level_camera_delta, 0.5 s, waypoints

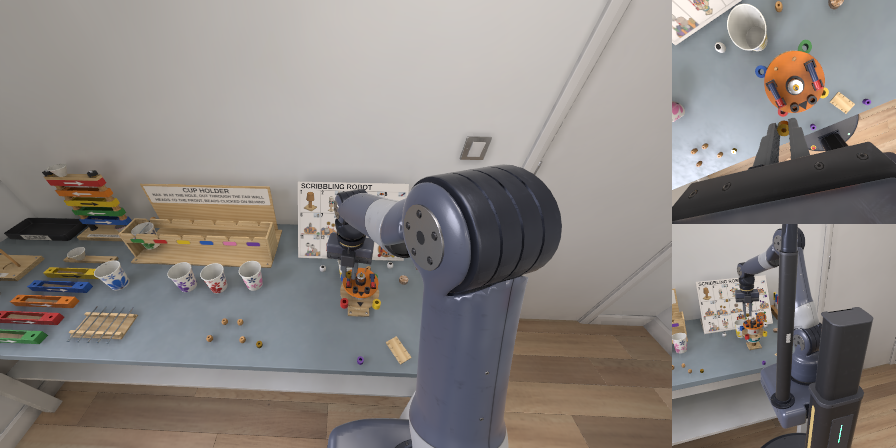R 36 549 442, 0 100 0, 98 0 -20, 16. Base. Camera 1528, 0 65 76, 100 0 0

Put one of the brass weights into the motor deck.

R523532571500500500485 B500500500
